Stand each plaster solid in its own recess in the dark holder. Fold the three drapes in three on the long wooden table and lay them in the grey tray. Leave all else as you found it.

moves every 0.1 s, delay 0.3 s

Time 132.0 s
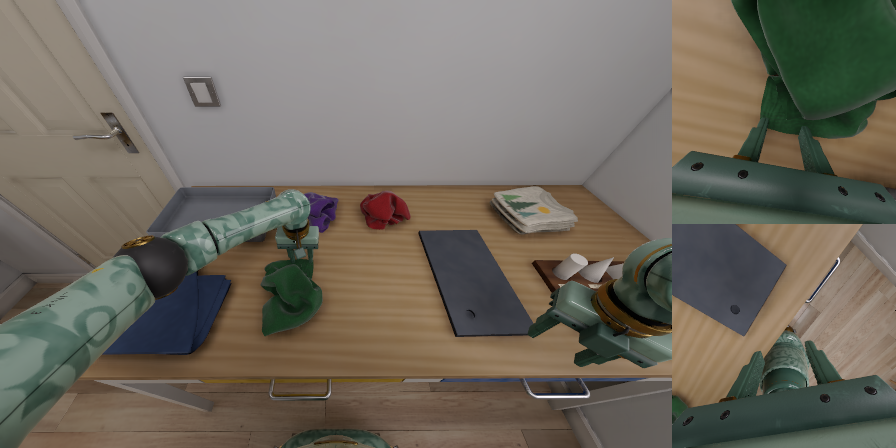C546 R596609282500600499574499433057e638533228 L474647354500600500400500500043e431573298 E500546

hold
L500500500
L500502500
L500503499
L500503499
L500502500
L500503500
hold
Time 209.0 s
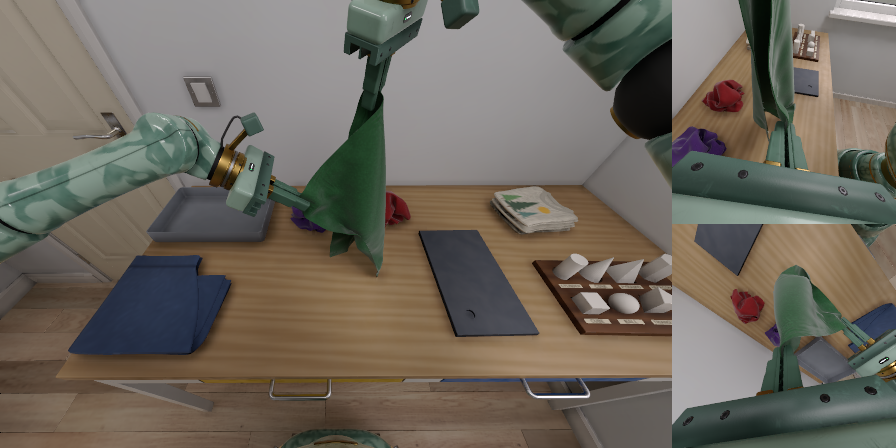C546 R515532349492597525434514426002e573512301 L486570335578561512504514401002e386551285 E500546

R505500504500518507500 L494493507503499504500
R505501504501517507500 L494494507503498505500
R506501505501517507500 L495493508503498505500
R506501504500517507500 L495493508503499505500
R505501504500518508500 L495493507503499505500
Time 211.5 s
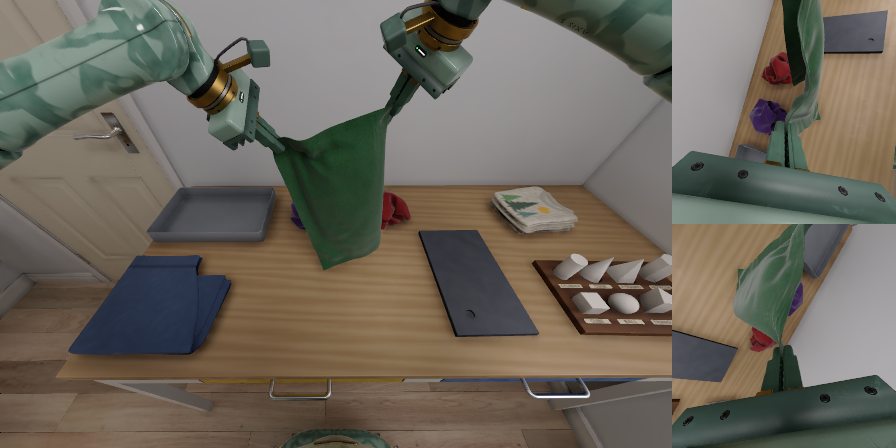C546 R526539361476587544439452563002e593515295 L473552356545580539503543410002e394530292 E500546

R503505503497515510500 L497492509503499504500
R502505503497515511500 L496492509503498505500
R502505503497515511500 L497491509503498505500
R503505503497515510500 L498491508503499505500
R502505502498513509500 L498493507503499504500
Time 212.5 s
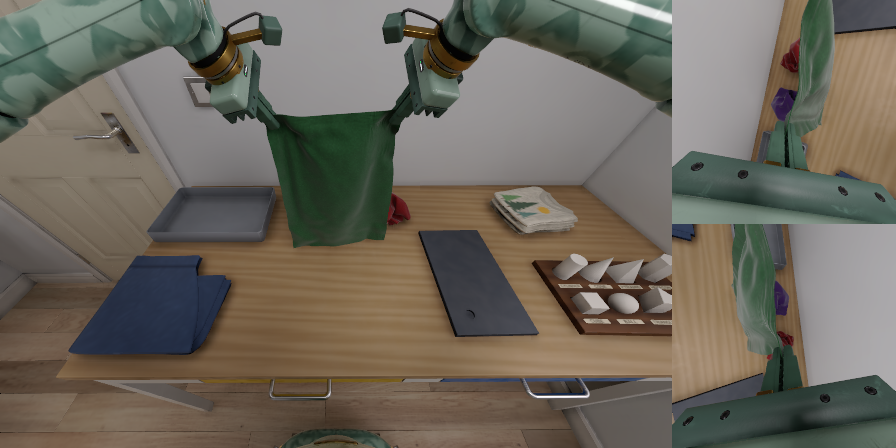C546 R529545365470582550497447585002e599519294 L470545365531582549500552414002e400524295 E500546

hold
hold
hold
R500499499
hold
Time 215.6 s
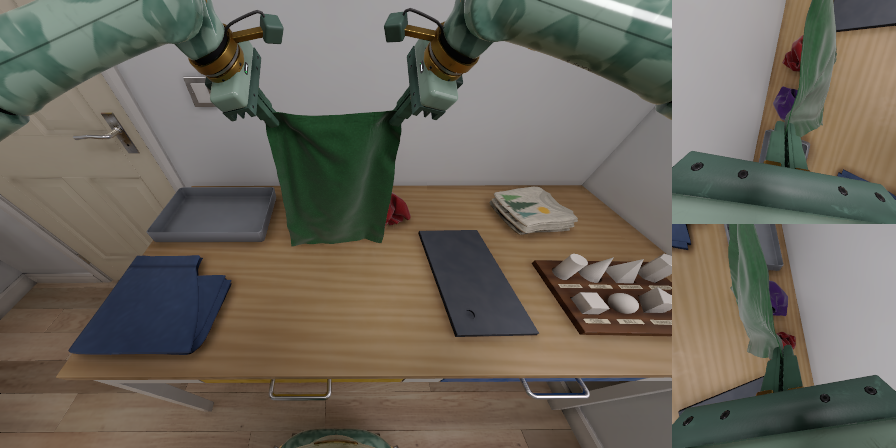C546 R529545365470582550500448585002e599519294 L470545366530581550500552415002e400523295 E500546

R501516509502501500500 L499516509502500500500
R501519503501500500500 L499519503501500500500
R501520497499500500500 L499519496499500500500
R500518489498500500500 L499518489497500500500
R500516483497500500500 L499516484497500501500
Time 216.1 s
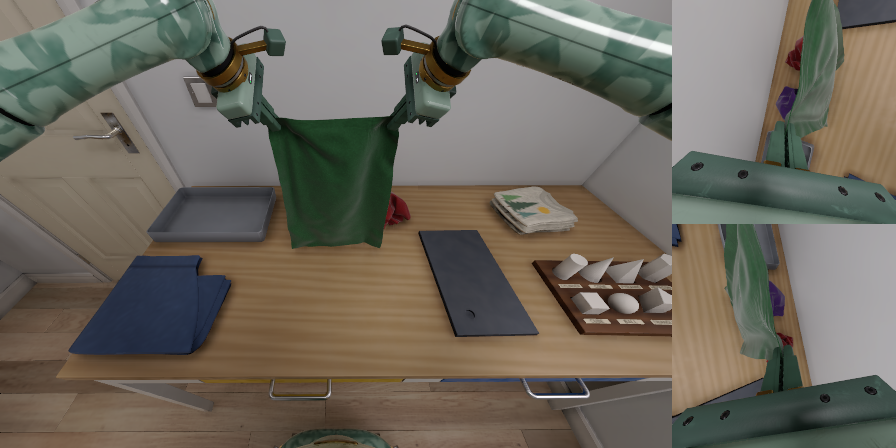C546 R529551369471580552500445584002e599524295 L470551370530580552500554416002e400528296 E500546

R501513479496500500500 L499513479497500501500
R501510476495501499500 L499510476496500501500
R501508474496501499500 L499508474496499501500
R501507474496500499500 L499507474496499501500
R501508474496500499500 L499507473496500501500
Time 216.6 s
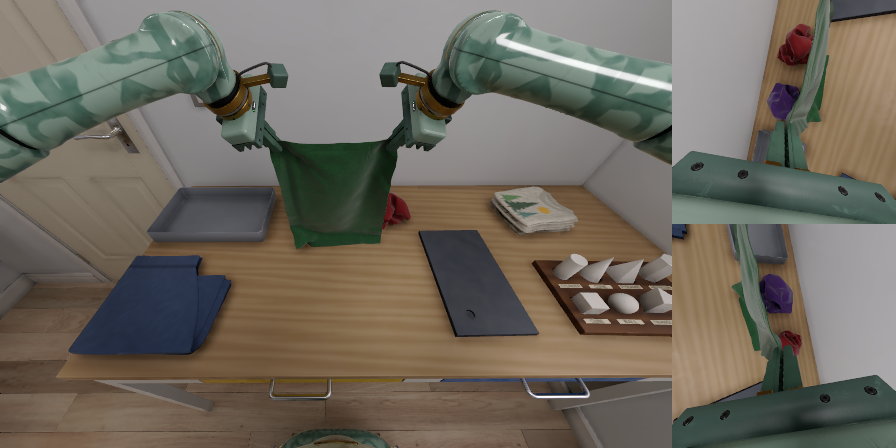C546 R530560362471582548501450586002e603526293 L469559363529583548499550414002e396531294 E500546

R501508474496501499500 L499507474496500501500
R500508474496501499500e508494493 L499507474496500501500
R500507474496500499500 L499507474496500501500
R500507474496500500500 L499507474496500501500
R500508474495500500500 L500507474496500501500e493496494
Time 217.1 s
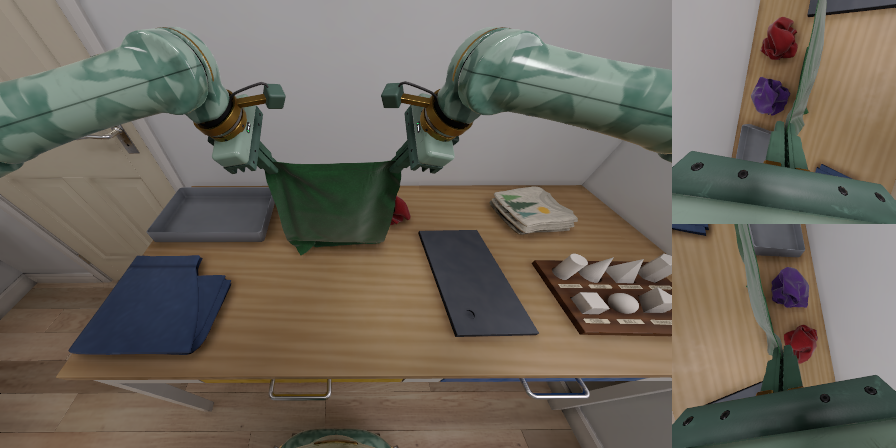C546 R530564349473586543501455589002e607525289 L469564349527586543500545410002e392530290 E500546

R500507475496501499500 L500507474496499501500e493496494
R501507475496501499500 L500508474496499501500e495496495
R500508475496500499500 L500508475496500501500
R500511475495500499500 L500510476495500501500
R500513477495500499500 L500513478495500501500
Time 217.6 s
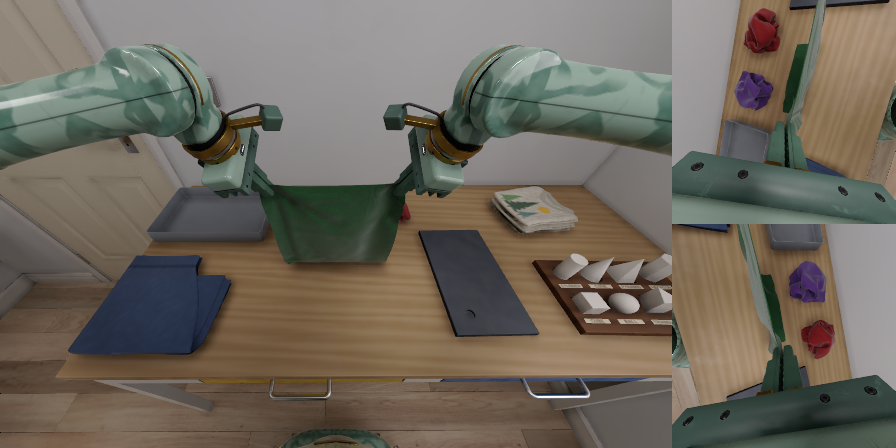C546 R530568336474589538501461592002e610523286 L469568336525589537500539408002e388528287 E500546

R500515479495500499500 L500515479495500501500
R500517481495500499500 L500517480495500501500
R500519482495500499500 L500518481495499501500
R500519482495501499500 L500519482495499501500
R500519482494501498500 L500519482494500501500
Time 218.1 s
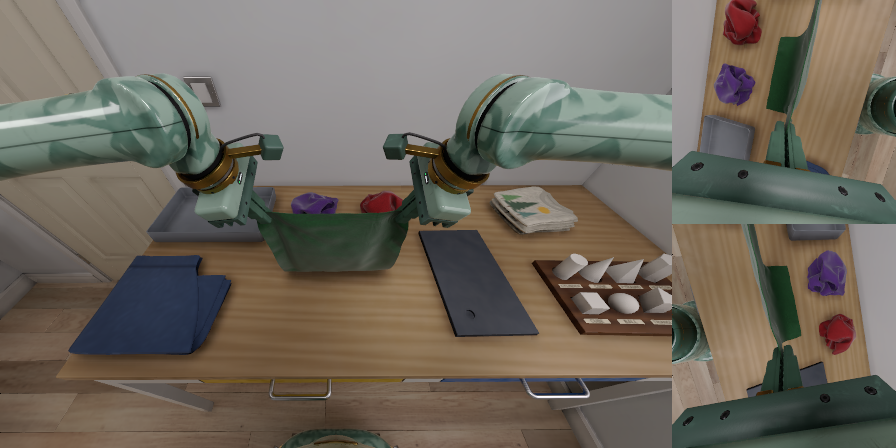C546 R530575324476592530501469595002e612525286 L469574324524592530499531405002e387529286 E500546

R500519481494500498500 L500519481494500501500
R499519482494500499500 L499519482495500501500
R500520482495500499500 L500519482495500501500
R500520482495500499500 L500519482494500501500
R500519483495500499500 L500519482494500502500
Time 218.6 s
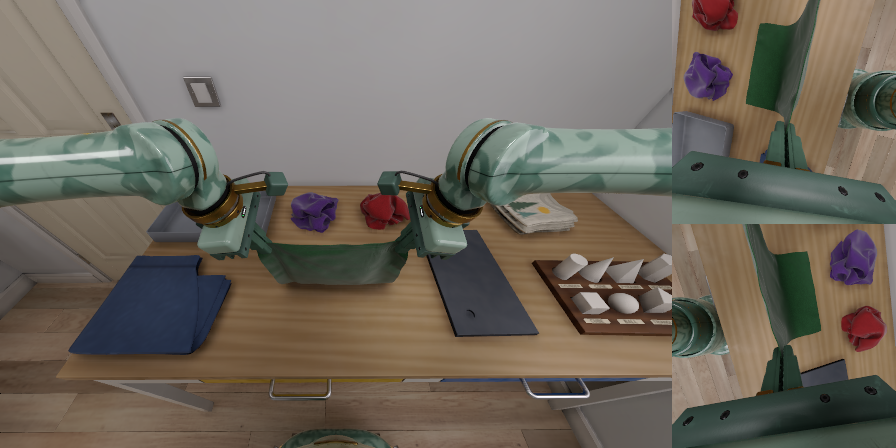C546 R530585315478595522501478598002e612528287 L469585315522595521500522402002e386533286 E500546

R500520483494500499500 L500520483494500502500
R500520484494500499500 L500521484494500501500
R500521484494500499500 L500521484494500501500
R500522484494500498500 L500521484494500501500
R500522485494500498500 L500521485494500501500
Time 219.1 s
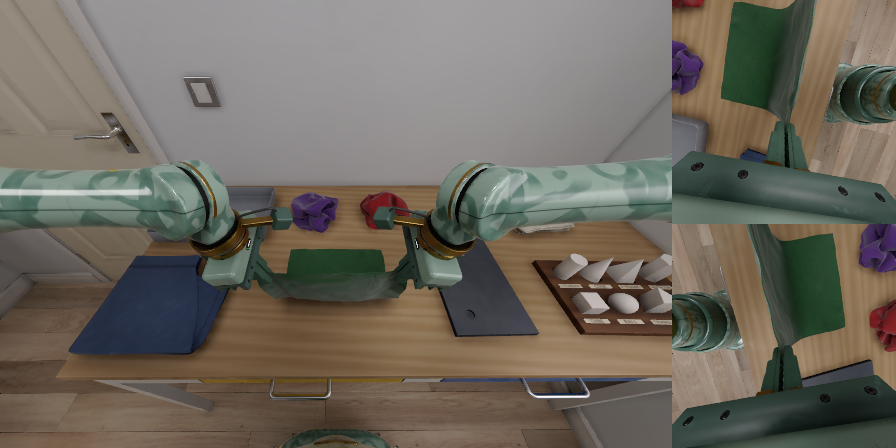C546 R529596306480597512501488599002e611533288 L469595306519597512499512401002e387538287 E500546

R500521485494500499500 L500521485494500501500
R500521485494500499500 L500521485494500501500
R500521484494500499500 L500521484494500501500
R500521485494500499500 L500521485494500502500
R500518487494500499500 L500519487495500501500
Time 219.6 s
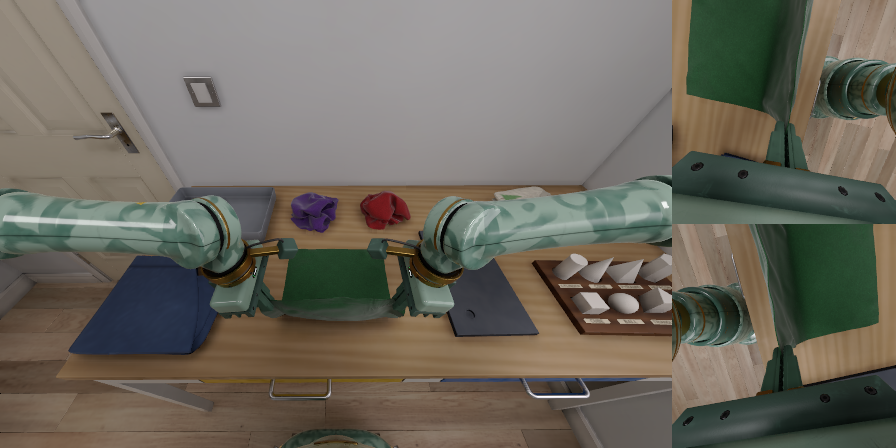C546 R529608298483598502501498600002e609540290 L469607298517599501499501400002e388544288 E500546

R500516489495500499500 L500516489496500501500
R500512491497500499500 L499511491497500501500
R500508494498500500500 L500508493497500500500
R500504496
L500501499
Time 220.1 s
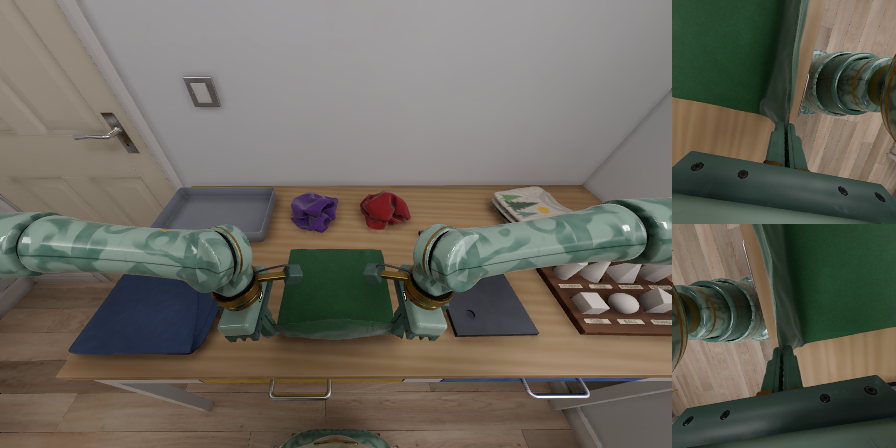C546 R529618291485598492501508600002e607546291 L469617291515599492500492400002e390550288 E500546

hold
hold
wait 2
R501499504499500500500 L499499504
R501498509498500500500 L499499509499500501500
R501499515497500499500 L499499515497500501500
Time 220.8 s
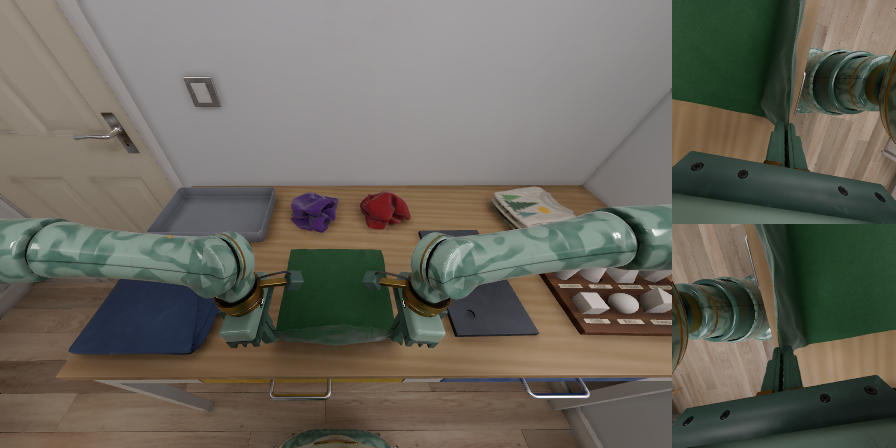C546 R529619290484598491501509600002e607547290 L468619290515598490500490401002e389551288 E500546

R501500519497500499500 L499500519497500500500
R501501521497500499500 L499501521497500500500
R501502520497500500500 L499502520497500500500
R501504519497500500500 L499503520497500501500
R502505518496500500500 L498505519497500501500
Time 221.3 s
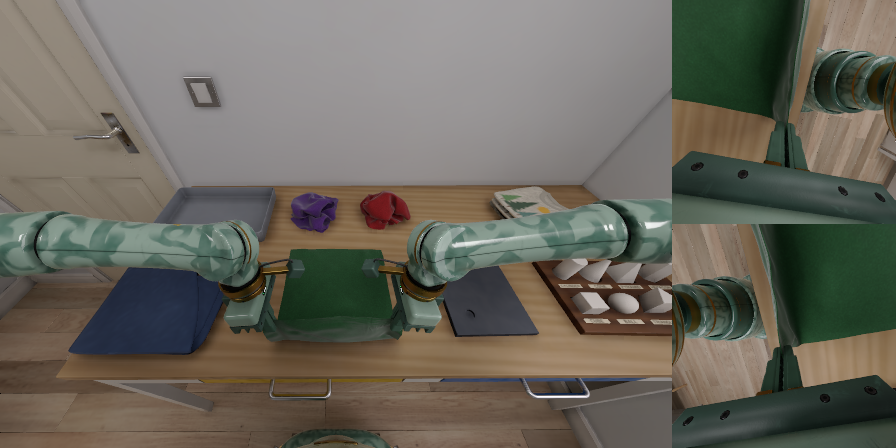C546 R530619297485598486501514599002e606546291 L468619297515598486500486401002e391550289 E500546

R502506518496500499500 L498507519497500500500
R501507518497500499500 L498508518496500500500
R501508517497500499500 L498509517496500501500
R502510516497500500500 L499509516497500501500
R502511516497500500500 L499510516497500500500
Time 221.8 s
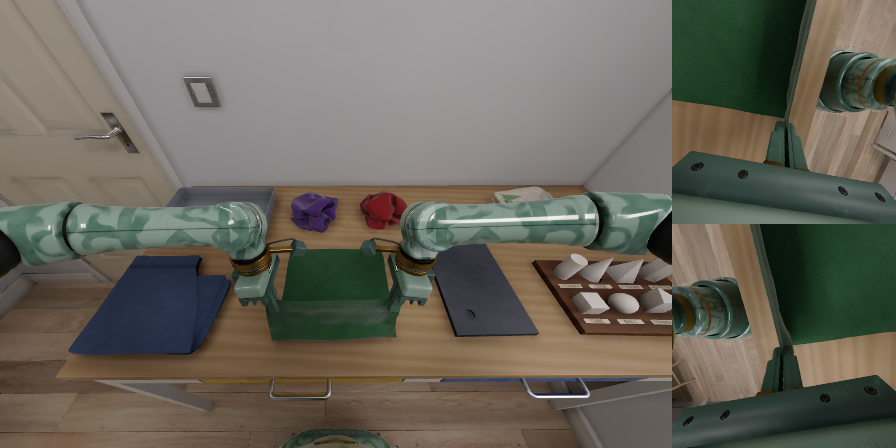C546 R531622307486597480501521598002e602548294 L467621308514597480500480402002e395552292 E500546

R501511515497500499500 L499511515497500500500
R501512514497500499500 L498513514497500501500
R501514513497500499500 L498514513497500501500
R502514513497500499500 L499514513497500501500
R501515512497499499500 L499515512497500501500
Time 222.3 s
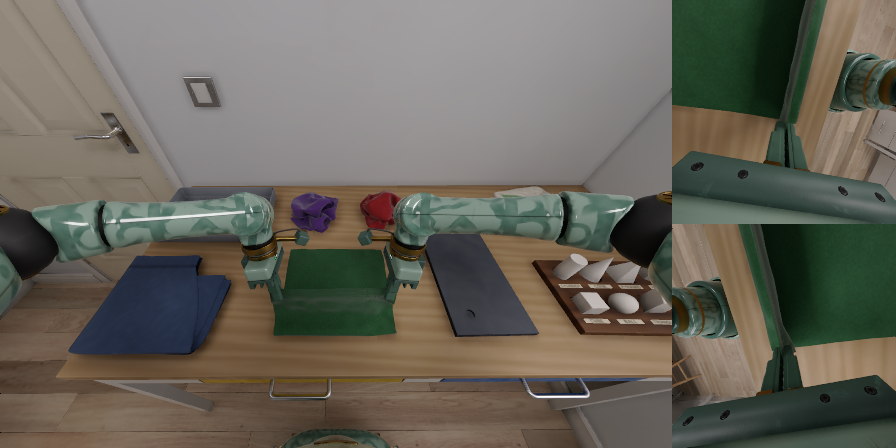C546 R531627316487595474501527596002e597552296 L467627316513595473500473404002e401555295 E500546

R501516511497500499500 L499516511497500501500
R501517509497500499500 L499517509497500500500
R501518508497500499500 L499518508497500500500
R501518507497500499500 L498519507497500501500
R501516506497500499500 L498517505498500501500
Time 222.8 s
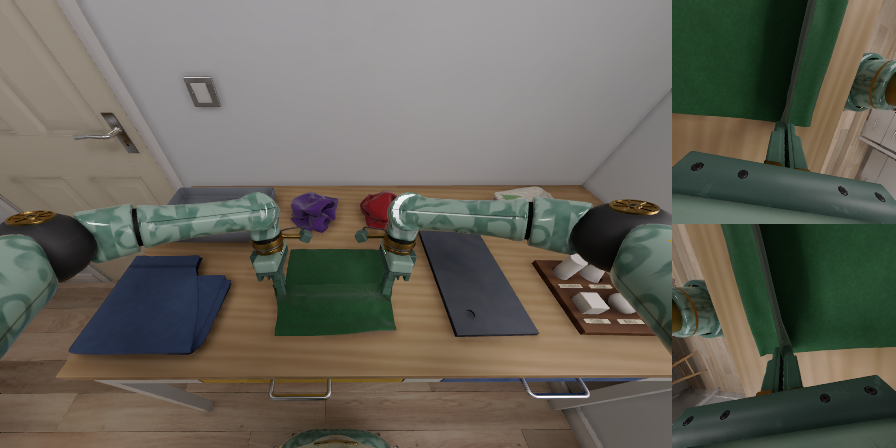C546 R531635322487594467501533594002e590558298 L467635322512594467500467406002e408560297 E500546

R501514504498500500500 L499515504498500501500
R501511502498500500500 L499511502
R502509500 L499508501
hold
hold
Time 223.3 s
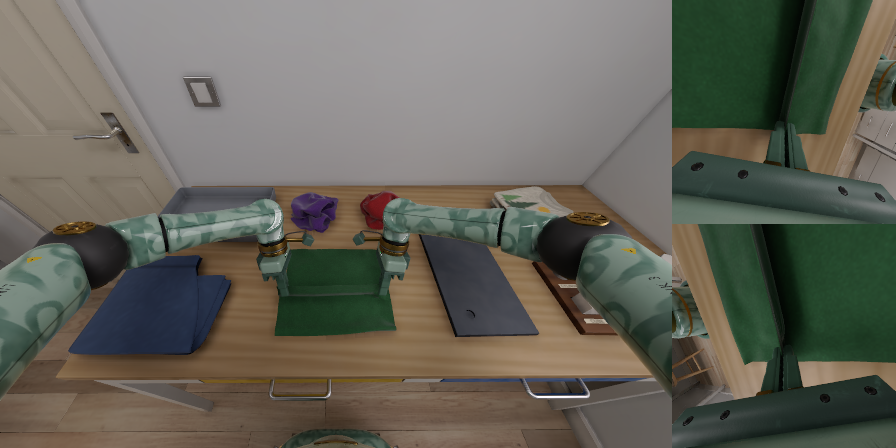C546 R531644325487592462501538592002e583564299 L467644326512592462500462408002e414566298 E500546

R501500500
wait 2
R501499499 L500500499
R500499499500499499510 L501499499500500501510
R500499500 L501499499
L501499499500500500500
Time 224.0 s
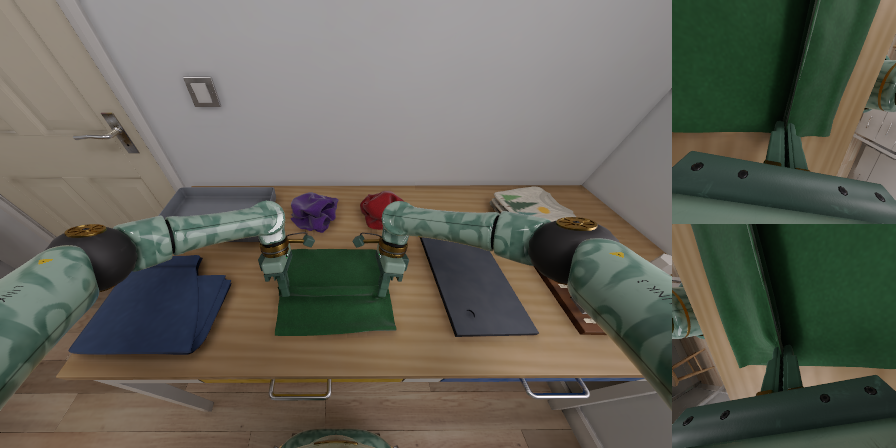C546 R531645326488591461501539592002e583564299 L467645326512592462500462408002e415566298 E500546

hold
R500499499500500500512 L500499499500500500512
R500499500
R500499501500500500508 L500499501500500500508
R500498502 L500498502
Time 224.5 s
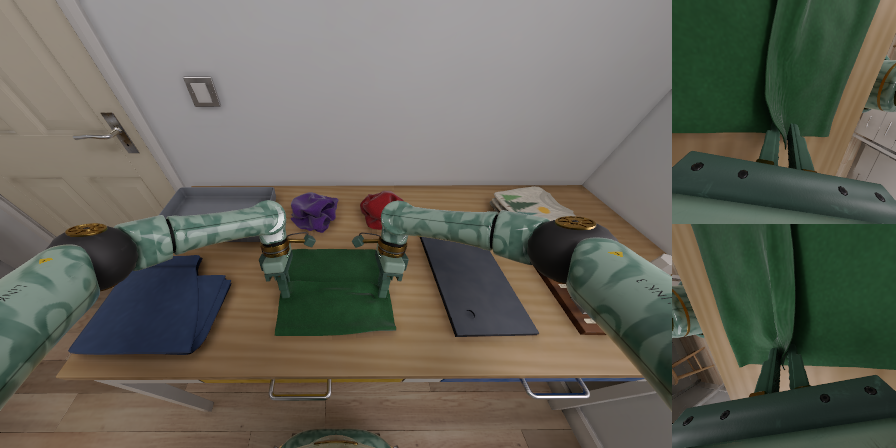C546 R531645326489591461500539592023e582564299 L467644326512592462500461408023e415566298 E500546

R500496503 L500496503
R500491504 L500492505
R500487507 L500488508
R500484512501500500500 L500485513501500500500
R500483517503500499500 L500485518503501501500
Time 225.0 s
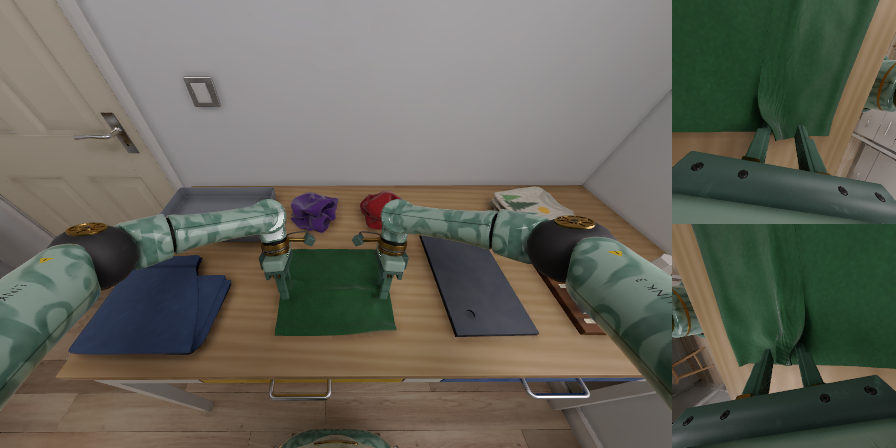C546 R531644327489591461500539592032e582563300 L467643327512592462500461408032e415565298 E500546

R502488523507500498500e494488506 L501490523507501502500
R502494526510500497500 L501495527510501503500
R503497528511499497500 L500498528511501503500
R503498528511499497500 L500500528512501504500
R503499529512499496500 L500500529512501504500e511494504
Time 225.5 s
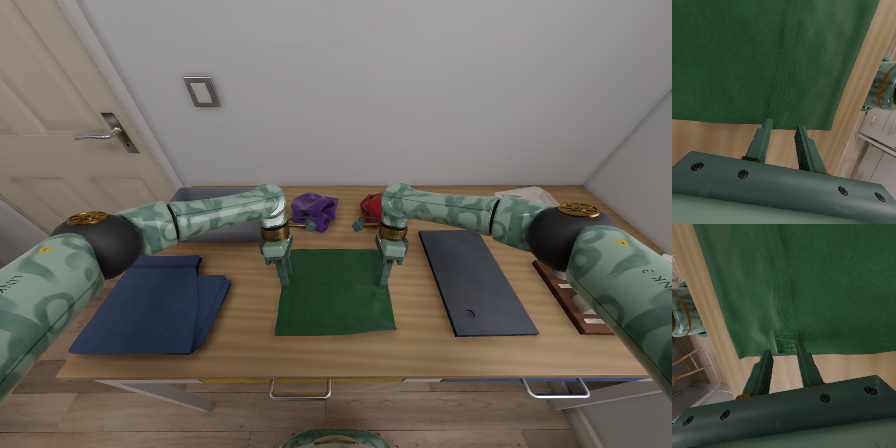C546 R531637335490594467501533594032e579558302 L468637336510594468500468405032e419562301 E500546

R502500529512499496500 L500500529512501503500
R502500529512499496500 L501500528512501503500
R503500527512499497500 L501501527511501503500
R502501522510499498500 L501503522509501503500
R502504516507500498500 L500505516507500502500
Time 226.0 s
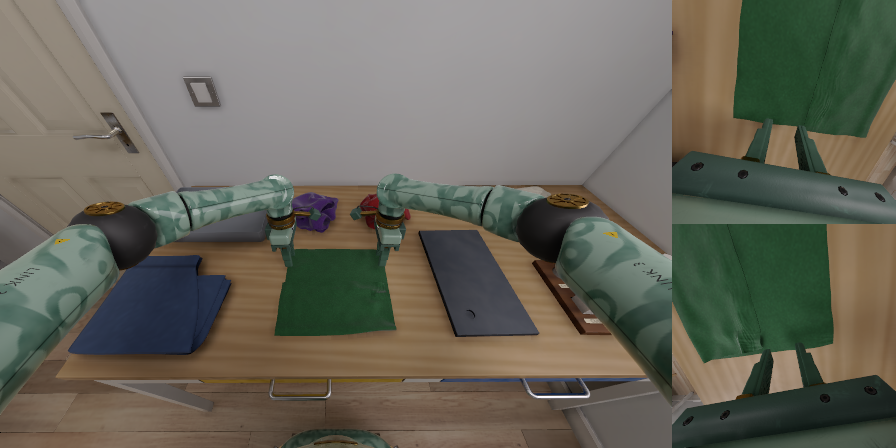C546 R533637351497599487501513599032e574557303 L467637351503599487500487401032e425560303 E500546

R501507509504500499500 L500508508504500501500
R500509503 L499509503
R500506500501500500500
L500501500
hold
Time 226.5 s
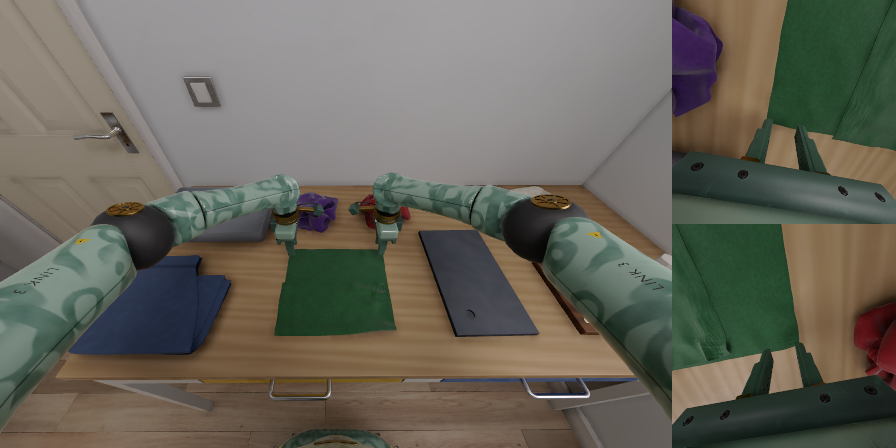C546 R534639359501600499500501600032e571559303 L468640360499600499499499400032e430562303 E500546

hold
R500502499 L500502499
R500505499 L500504499
R499508499 L500506499
R499509499 L501508499
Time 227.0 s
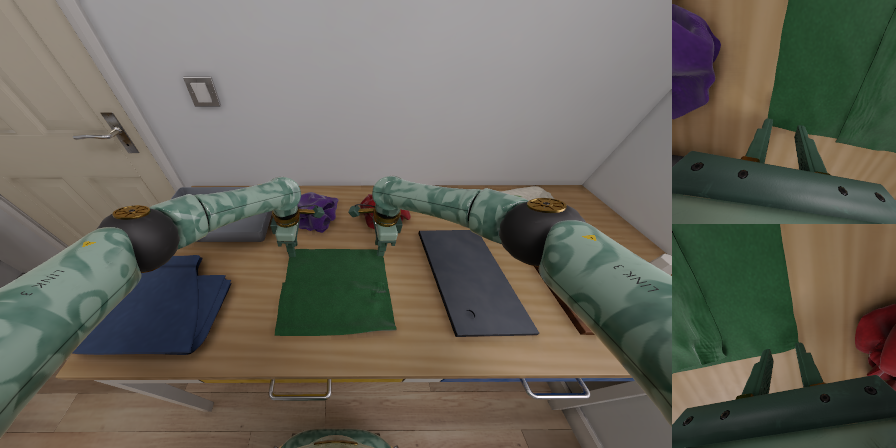C546 R534640359501600500500500600032e571559303 L468641360499600499499499400032e431562303 E500546

R499510499 L501509499501499500500
R500510499 L501508499
R500508499 L500506499
R500505499 L500504499500500499500
L500502499
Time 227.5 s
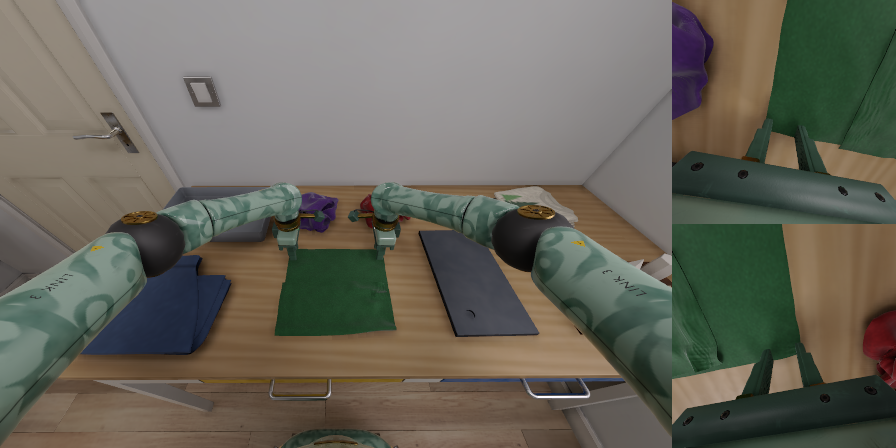C546 R534645359501600500500500600032e569563302 L468645360499600500500500400032e432565302 E500546

R499500499500500501500
hold
hold
hold
R500501500 L500500500
